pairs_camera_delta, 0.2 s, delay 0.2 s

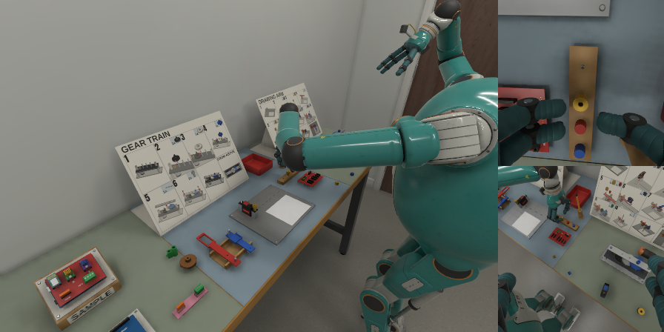R 527 -358 946, -61 70 37, 6 -43 90, 126, tips 0 -75 146, 12 74 147, -12 74 147. L 165 9 1045, 7 88 46, -74 -26 62, 26, tips 0 22 129, 12 -21 130, -12 -21 131. Base. Camera 589, -2 -86 -51

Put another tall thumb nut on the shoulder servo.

L: position x=+1 y=+18 z=+9 rotation rx=+0.3 ry=+0.2 rz=-0.3 grip=-1 thumb thumb_x=+0 thumb_y=+0 thumb_z=+0 index index_x=+0 index_y=+0 index_z=+0 middle middle_x=+0 middle_y=+0 middle_z=+0
